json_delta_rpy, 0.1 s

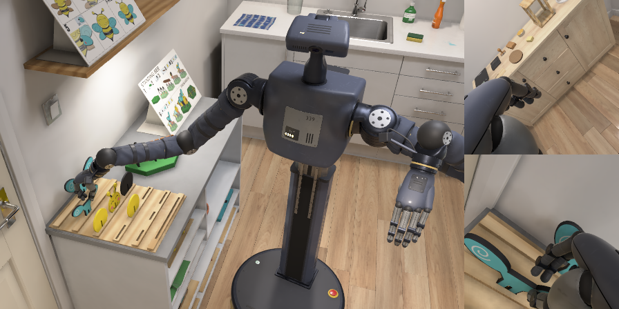R 418 -703 77, 0 0 -100, 20 -98 0, 15, tips 15 32 125, 24 62 125, 6 62 125, -10 40 66, -21 39 59. L 422 358 457, 0 0 -100, -100 0 0, 96, tips 15 12 123, 21 -106 124, 4 -106 125, -13 -107 122, -28 -104 102. Base. Camera 1286 347 1223, -71 -36 -60, -46 89 2

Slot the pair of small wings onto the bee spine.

{"right": {"position": {"x": 0.3, "y": 0.0, "z": -0.8}, "grip": 0.06, "index": {"index_x": 0.0, "index_y": -1.7, "index_z": 0.0}, "middle": {"middle_x": 0.0, "middle_y": -0.9, "middle_z": 0.1}}}
